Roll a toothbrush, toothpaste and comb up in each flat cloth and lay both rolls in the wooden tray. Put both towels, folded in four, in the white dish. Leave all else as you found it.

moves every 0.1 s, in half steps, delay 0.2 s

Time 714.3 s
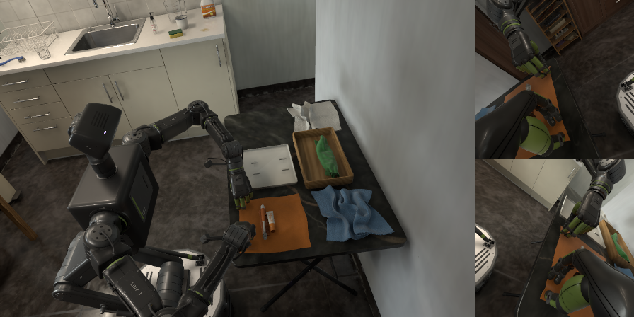C541 R467754423500600501506499600014t515532624i524561625m506562625r490540566l479539559e428709334 L466753468501600500482500598015t515469624i524439625m506439625r490460567l479461560e427700557

R500504506t501514496i499494498m500494498l501500497e504500504 L500508494t502485495i499505498m500506497l501500497
R500502506r500500497e503506506 L500506494t501488496m500505498r500500497
R500502503t501506498i500497499m500497499r500500497l501501497e501500501 L500504497501500501500r500500497l501499497
Ri500497500r500500497e501500501 Lr500500497
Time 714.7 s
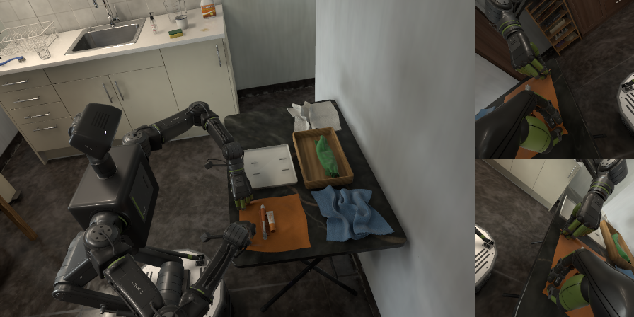C541 R468754424500600500506500600000t516543621i523556624m506556623r490540563l479539557e429708335 L466753466500600499482501598000t516458621i523444623m506444623r490460564l479461557e428700556

Rt501504499m500498500l500500498 Lt501496499i500501500r500500497
Rr500500497l500500498 Li500502500r500500497l500500498
Rt501505499i499497499m500498499l500500498 Ll500500498
Ri499496499m500497499r500501497l500501498 L497504500t501495499m500502500r500499497l500500498
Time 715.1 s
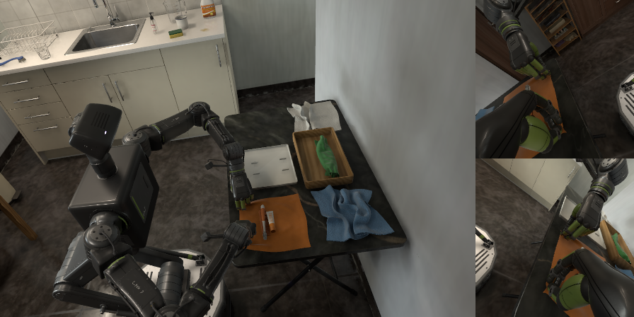C541 R468754424500600501506499600000t516544621i523555624m506555623r490540560l479539554e429708335 L466753466500600500482500598000t516457621i523444623m506444623r490460560l479460554e428700556

Rl500501498 Ll500499498
Rt501505498 Li500502500
Rt501506498i499496499m500497499r499501499l500501499 Lt501494498i500503500m499503499r499499499
Lr499499499l500499499
Rr500501499l500501499
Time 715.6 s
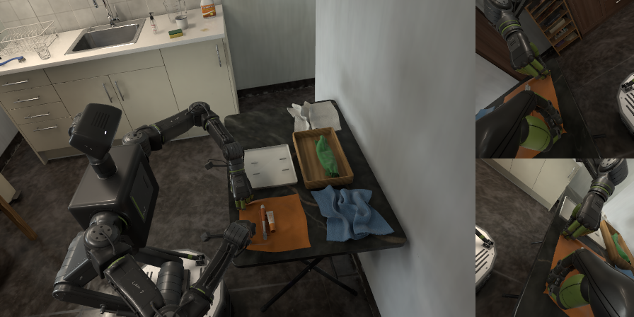C541 R468754424500600501506499600000t516544622i523554624m506554623r490541557l478541551e429708335 L466753466500600500482500598000t516458622i523445624m506445623r490459557l479459552e428700556

Ri500495498m499497499r500502499 Lt501493497i499503499m500503499r500499499
L496504502r500498499
R499500499 L496502502
R499498499t500506498m500497499 L499500501
R499496499 L499498501
R499492499 L499494501
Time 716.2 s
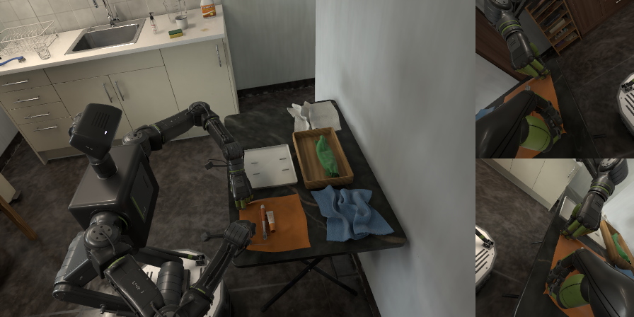C541 R468754424500600500506500600000t516545622i524553624m506553623r490543556l478542551e429708335 L466753466500600500482500598000t516458622i523445624m506447623r490457556l478458551e428700556

R500488500 L500490500t501493498
R503484500t501505498m500498499 L501486499
R504482501 L504482498
R504480501 L506480500i500504499
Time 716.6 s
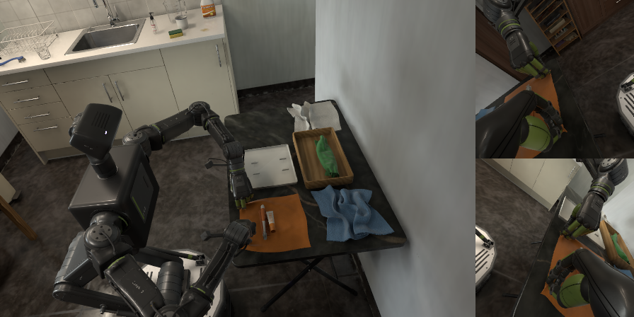C541 R468752424500600500506500600000t515546621i524553624m506553623r490543556l478542551e430707335 L467751466500600500482500598000t516457622i523445624m506446623r490457556l478458551e428699556

R507478501t500496503i500499501m500499502r500497510l501497509 L506478500t501493497
R508476500 L507474498m500503499
R507476501t500497502i500498501m500498501 L507474498
R504484501t500499500i499499500 L506484500
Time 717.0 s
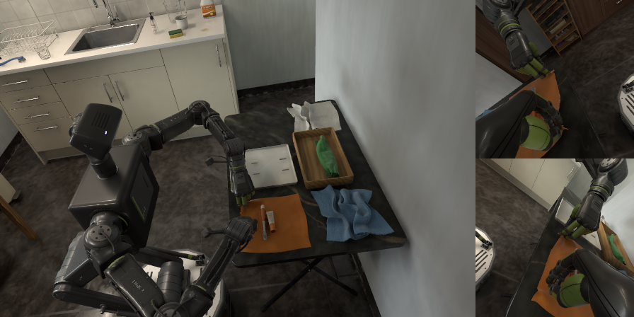C541 R470748424500600500506500600000t515544623i524553625m506552625r490540563l479539557e431705336 L468747466500600500482500598000t516457622i523445624m506446623r490457556l478458551e429698555

R500492500t500503499i499498499m500498499r500500499l500501499
Rr500500497l500500498
Rl501500497 L497498500
Rr500500497l501500497
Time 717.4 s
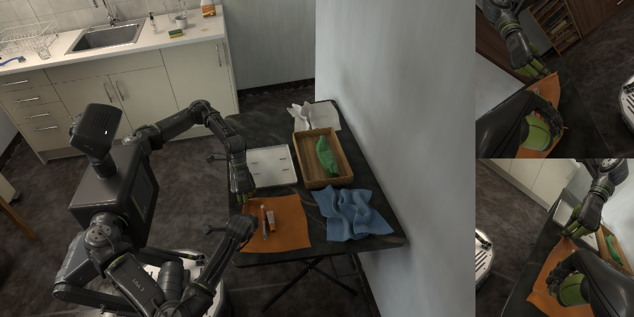C541 R471746424500600500506500600000t515543624i523553625m506551625r490540564l479539558e431705336 L469745466500600500482500598000t516457622i523445624m506446623r490457556l478458551e430697555

Rr500501498
Rl500501499
Rr500501499
R497498500t500497500i500503500m500503500r500500501
R496500499t500487501i501510501m500512500r500500502l500500502
R494502500t500481501i500513501m500518501l500500503
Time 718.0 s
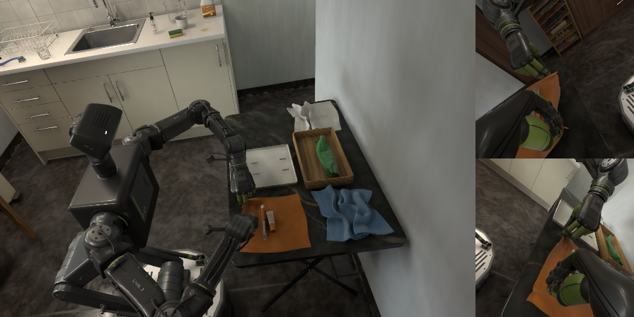C541 R470746424500600500506500600000t515543624i523553625m506552625r490541561l479540556e431705336 L469745466500600500482500598000t516457622i523445624m506446623r490457556l478458551e430697555

R494504500t500483500i500514500m500516500r500500502
R494504500t500490500r500500502l500500502
R494506500r500500502
R494508500i500502500r500500502
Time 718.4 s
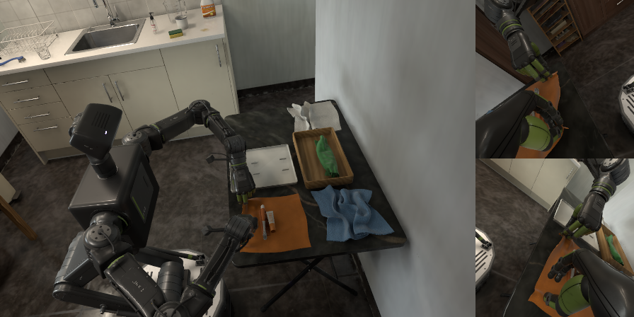C541 R470747424500600500506500600029t515525624i524568625m506570625r490541564l479540558e431705336 L469745466500600500482500598000t516457622i523445624m506446623r490457556l478458551e430697555

R494508500l500499501
R494510500
R494512500
R494514500
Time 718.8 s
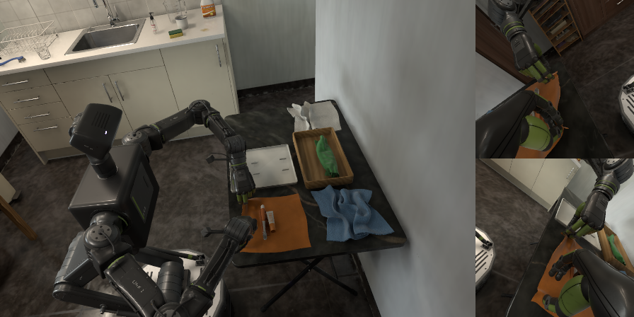C541 R469749424500600500506500600032t515523624i524570625m506571625r490541566l478539560e430706336 L469745466500600500482500598000t516457622i523445624m506446623r490457556l478458551e430697555

R494516500
R496514502
R497512500
R500510500
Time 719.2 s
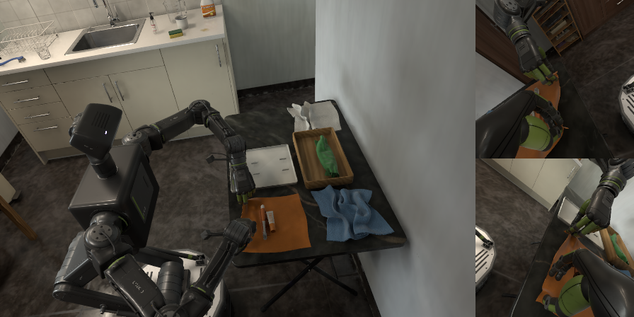C541 R468753424500600500506500600032t515523624i524570625m506571625r490541566l478539560e430708335 L469745466500600500482500598000t516457622i523445624m506446623r490457556l478458551e430697555

R500508500
hold
Rt499500500
hold
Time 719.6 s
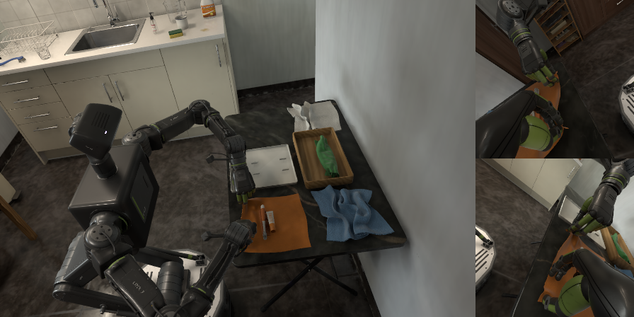C541 R468754424500600500506500600032t516523624i524570625m506571625r490541566l478539560e430708336 L469745466500600500482500598000t516457622i523445624m506446623r490457556l478458551e430697555

Ri500501500
hold
Rt499505500i500496500m500496500
R497504500
R499504501m500496500
R497504503t500505499l501500499
R497504503t501511498i500496499m500496499r500500498l501501498
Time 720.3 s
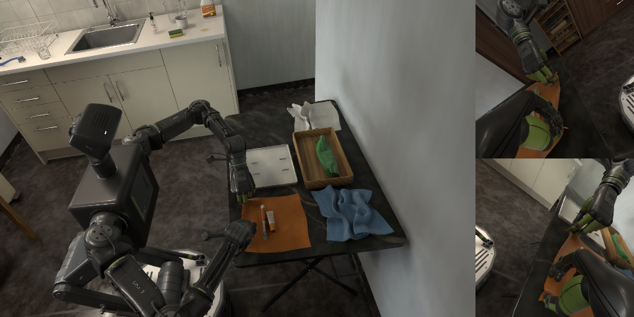C541 R468754425500600500506500600025t515527624i524566625m506567625r490541566l478539560e430708336 L469745466500600500482500598000t516457622i523445624m506446623r490457556l478458551e430697555

R497504503t502517495i499493498m500493497r500500497l501500497
R499504504t502515495i499493498m500493497l501500497
R499502504t501510497i499494499m500494499r500500497l501500497
Rm500497500r500500497
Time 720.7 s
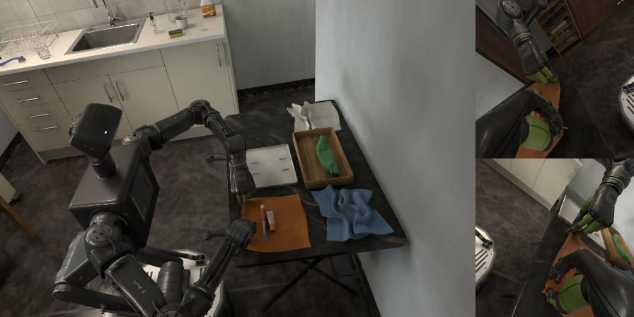C541 R468754426500600501506499600004t516541621i523561623m506560623r490541563l479539557e430709336 L469745466500600500482500598000t516457622i523445624m506446624r490457556l478458551e430697555

R499500501i500497500m500498500l500500498
R499500504t500503499i500496499m500497499r500500497l500500498
Rt500504499l500500498
Ri500497500m500497500r500501497l500501498 L500498500
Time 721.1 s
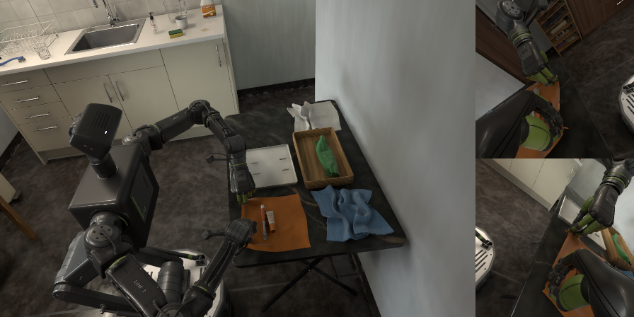C541 R468754426500600501506499600000t516544620i523557623m506557622r490540560l479539554e431709337 L469745466500600500482500598000t516457622i523445624m506446624r490457556l478458551e430697555

R499500501t500504499i500497500l500501498
Rt500504499i499496499m500498500r499501498
Rt500505499i499496499m500497499r499501498l500501499
Ri499496499l500501499
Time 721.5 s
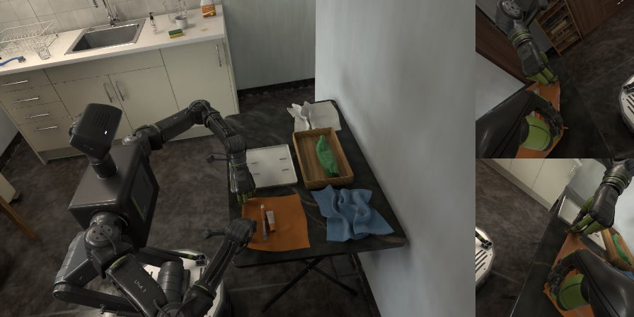C541 R469754427500600501507499600000t516545620i523556624m506555623r490541557l479540552e431709337 L469745466500600500482500598000t516457622i523445624m506446624r490457556l478458551e430697555

Rt501506498i500496499r500501499
Ri500496499m500497499r500501499l500501499
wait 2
Rt501505498r500501500
R496498499i499495498
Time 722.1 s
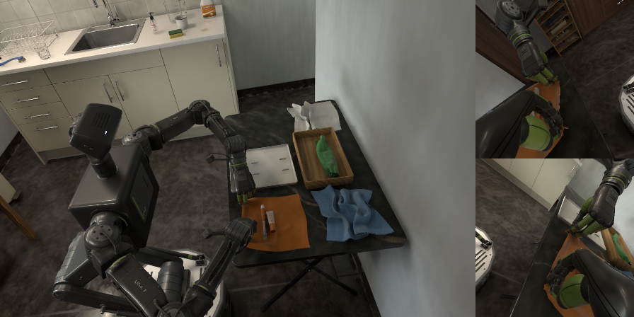C541 R469754427500600501507499600000t516547620i523555624m506553622r490543556l478542551e431709337 L469745466500600500482500598000t516457622i523445624m506446624r490457556l478458551e430697555

R496496499
R497494500
R500490500i499496499
R500488500t501505498
R500486500
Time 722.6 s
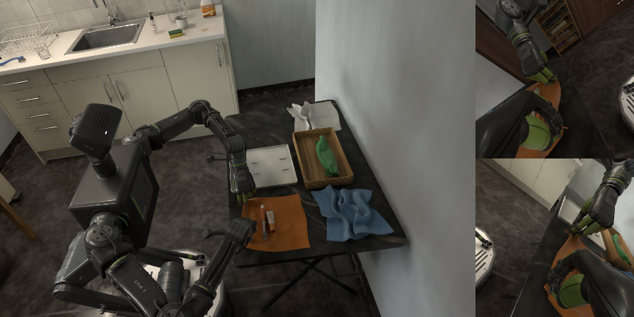C541 R468753427500600500506500600000t516547620i523555624m506553622r490543556l478542551e431708337 L469745466500600500482500598000t516457622i523445624m506446624r490457556l478458551e430697555

R501482501t499494504i500498501m500500503r500497510l501497509
R504480501
R504478501t499496503i500497500m500499502
R504476501t500498501i500499500m500500501
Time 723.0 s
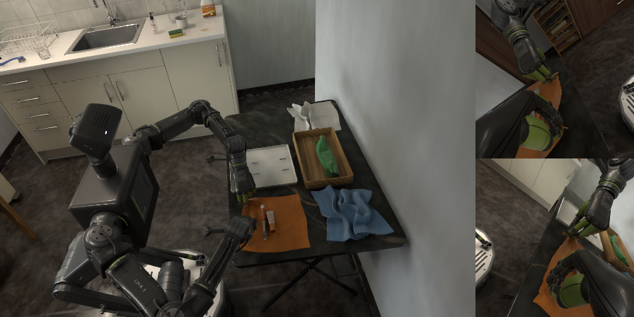C541 R469750427500600500506500600000t516544623i523554626m506553625r490540563l479539557e432707337 L469745466500600500482500598000t516457622i523445624m506446624r490457556l478458551e430697555

R504476501t501507497i499495498m500496498r500500499l500500499
R503484500t501513495i498493498m499493497r500500497l500500497
Rt501514495i498492497m499493496l501500497
Rt500504499i500497499m500498499r500500497l501501497
